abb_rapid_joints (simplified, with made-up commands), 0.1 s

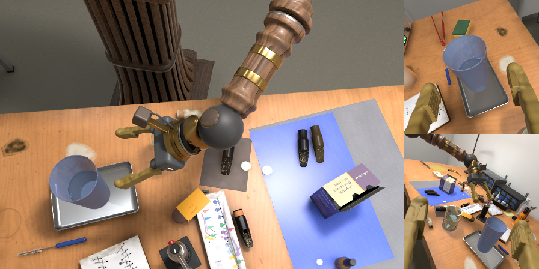R joints 147 73 38 139 26 -10 71, 382 -114 1258, 38 92 -11, 93 -37 5, 100. L joints 106 46 61 73 -16 -51 98, 605 194 1114, 22 -81 -54, -97 -25 -1, 83. Torso joints 476. Camera 787 382 1774, -36 -8 -93, -19 98 -1
T_ROB_R: MoveAbsJ [146.6,72.8,37.9,139.1,26.1,-9.7,70.6], v10, fine, tool0;
T_ROB_R: g_MoveTo 100.0;
T_ROB_L: MoveAbsJ [105.6,45.6,61.4,73.1,-15.9,-50.7,98.3], v10, fine, tool0;
T_ROB_L: g_MoveTo 82.8;
Set_torso [476.2];

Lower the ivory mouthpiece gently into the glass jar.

T_ROB_R: MoveAbsJ [146.7,72.8,37.8,139.1,26.1,-9.6,70.6], v10, fine, tool0;
T_ROB_L: MoveAbsJ [113.6,53.0,55.4,80.4,-21.5,-54.7,100.9], v400, fine, tool0;
T_ROB_L: g_MoveTo 74.8;
